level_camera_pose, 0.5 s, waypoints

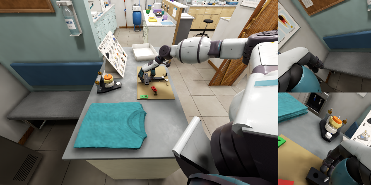R 61 538 674, -5 100 0, -100 -5 -1, 37, tips 22 29 153, 34 87 154, 9 87 155. L -564 106 208, 0 100 0, 73 1 -68, 119, tips 22 14 152, 30 -130 154, 6 -130 154. Base. Head -47 45. Camera 573, 0 71 70, 100 0 0
R515635418495600500400495499037t500500500i500500500m500500500 L359527302500600500573501432119t500500500i500500500m500500500 B500500500 E500500

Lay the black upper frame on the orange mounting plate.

R515634418494600500400494499029t500502500i500493501m500495500 L359526302500600500573500432119
